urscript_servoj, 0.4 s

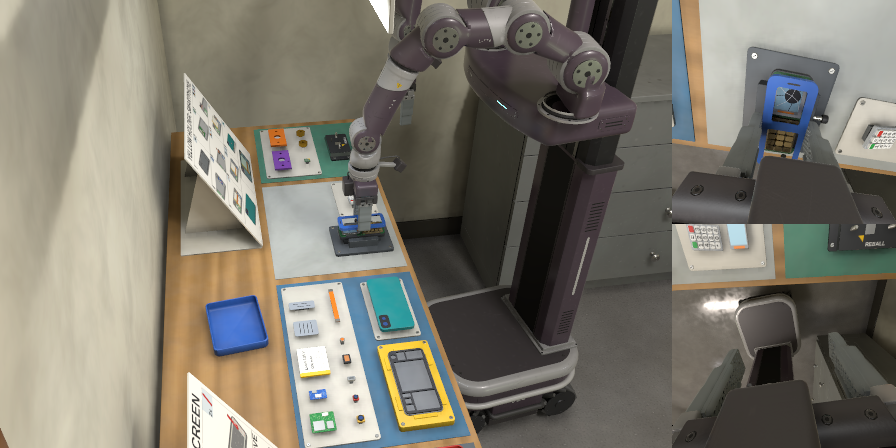R joints -8 19 25 128 0 7 8, 315 -152 192, 0 0 -100, 0 -100 0, 94. L joints -12 58 22 76 0 24 4, 495 99 64, 0 0 -100, -14 -99 0, 46. Torso joints 820. Base. Camera 954 1364 1070, -24 -76 -61, -96 29 1
servoj([-0.1458, 0.3341, 0.4411, 2.2398, -0.0004, 0.1269, 0.1459]) # right
rq_move(0) # right
servoj([-0.2047, 1.0119, 0.3795, 1.3182, -0.0061, 0.4272, 0.0740]) # left
rq_move(130) # left
set_torso([0.820])
set_base([0.000, 0.000, 0.0000])

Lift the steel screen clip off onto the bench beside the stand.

servoj([-0.2046, 0.9899, 0.3773, 1.3312, -0.0060, 0.4401, 0.0737]) # left
rq_move(157) # left
